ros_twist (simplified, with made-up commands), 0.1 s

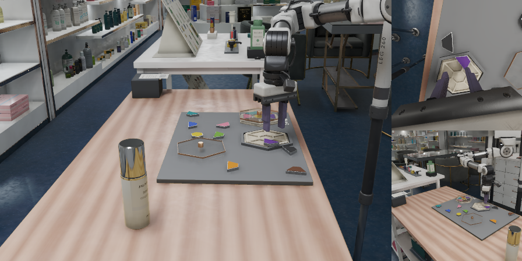R 594 -81 68, 0 0 -100, 100 3 0, 39. Base. Camera 1259 870 479, -39 -86 -35, -91 42 -2

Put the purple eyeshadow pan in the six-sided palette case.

twist: {linear: {x: 0.055, y: 0.040, z: -0.022}, angular: {x: 0.02, y: -0.03, z: 0.92}}
gripper: {position: 0.039}
cmd_vel: {linear: {x: 0.000, y: 0.000}, angular: {z: 0.00}}
